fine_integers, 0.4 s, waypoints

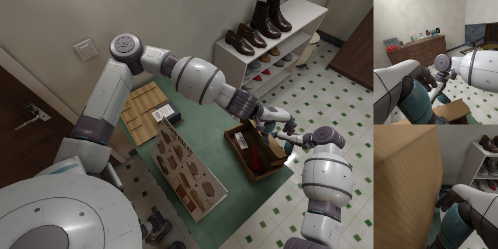R 817 -62 849, -45 -3 -89, 29 94 -18, 109, tips 21 -6 153, 30 122 155, 6 123 154. L 754 -39 1070, 4 -40 -92, -96 25 -15, 76, tips 23 -9 153, 30 -105 154, 6 -105 154. Base. Camera 306 -97 1735, 26 44 -86, 79 -61 -7
81715,-6238,84881,-4587,-26474,1561,10854,2085,-623,15303,2993,12246,15493,574,12297,15447,75417,-3855,106961,17316,-23029,5112,7635,2268,-868,15252,3023,-10539,15415,560,-10547,15428,0,0,0

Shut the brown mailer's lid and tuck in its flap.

81730,-6232,84846,-4567,-26469,1564,10857,2091,-618,15306,3011,12329,15491,581,12349,15441,74843,-3735,104739,17322,-23353,5889,7432,2018,-1126,15286,3017,-10644,15413,563,-10563,15431,5,-9,-2
